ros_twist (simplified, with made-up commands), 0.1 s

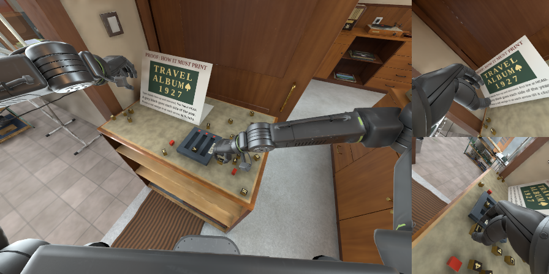R 409 -40 73, 0 0 -100, 44 90 0, 8, tips 12 24 104, 13 53 105, 6 37 55, -8 34 50, -18 33 45. L 544 262 316, 47 -1 -88, -88 0 -47, 31, tips 13 -18 104, 18 -61 105, 3 -61 105, -10 -62 102, -23 -64 92. Base. Camera 130 4 538, 65 3 -76, 5 -100 0

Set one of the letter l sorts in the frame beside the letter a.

right_twist: {linear: {x: 0.126, y: 0.144, z: 0.038}, angular: {x: -0.01, y: -0.04, z: 0.01}}
right_gripper: {position: 0.000}
right_thumb: {thumb_x: 0.000, thumb_y: 0.000, thumb_z: 0.000}
right_index: {index_x: 0.000, index_y: 0.000, index_z: 0.000}
right_middle: {middle_x: 0.000, middle_y: 0.005, middle_z: -0.009}
right_ring: {ring_x: 0.000, ring_y: 0.000, ring_z: 0.000}
right_little: {little_x: -0.002, little_y: 0.005, little_z: -0.010}
left_twist: {linear: {x: 0.000, y: 0.000, z: 0.000}, angular: {x: 0.00, y: 0.00, z: 0.00}}
left_gripper: {position: 0.031}
left_thumb: {thumb_x: 0.000, thumb_y: 0.000, thumb_z: 0.000}
left_index: {index_x: 0.000, index_y: 0.000, index_z: 0.000}
left_middle: {middle_x: 0.000, middle_y: 0.000, middle_z: 0.000}
left_ring: {ring_x: 0.000, ring_y: 0.000, ring_z: 0.000}
left_little: {little_x: 0.000, little_y: 0.000, little_z: 0.000}
cmd_vel: {linear: {x: 0.000, y: 0.000}, angular: {z: 0.00}}
